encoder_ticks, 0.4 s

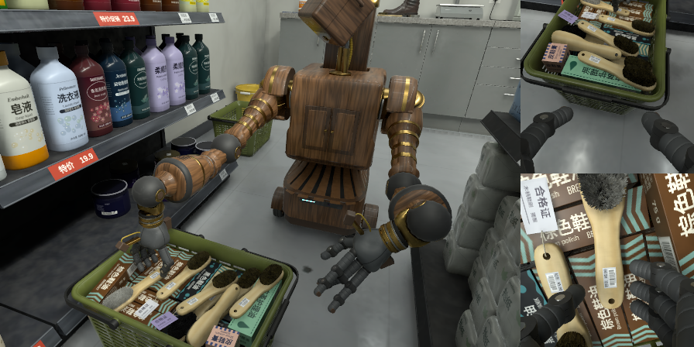R joints 65 9 31 2 -95 98, 746 -348 247, 1 -3 -100, -28 -96 3, 44, tips 0 -31 145, 23 30 146, 0 30 146, -23 30 146. L joints 58 3 54 51 -102 19, 735 95 379, 7 -74 -67, -100 -9 0, 68, tips 0 44 145, 23 -100 131, 0 -42 146, -23 -100 131. Torso joints 82. Camera 1327 130 880, -85 -28 -44, -33 94 3
2789,2150,2400,2072,962,3166,44,0,-31,145,23,30,146,0,30,146,-23,30,146,2713,2083,2660,2631,882,2261,68,0,44,145,23,-100,131,0,-42,146,-23,-100,131,82

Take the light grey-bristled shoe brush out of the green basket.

2804,2151,2342,2070,1001,3169,45,0,-32,145,23,31,146,0,31,146,-23,31,146,2716,2082,2655,2630,884,2258,68,0,44,145,23,-103,129,0,-42,146,-23,-103,129,82
